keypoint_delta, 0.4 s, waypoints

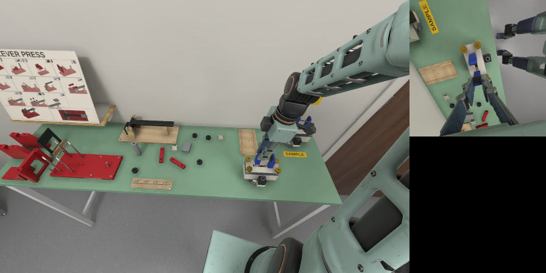R 209 527 360, -10 100 1, -6 1 -100, 19. Base. Camera 712, 0 77 64, 100 0 0

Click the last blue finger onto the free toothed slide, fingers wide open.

R498503497501500491502500508 B500500500
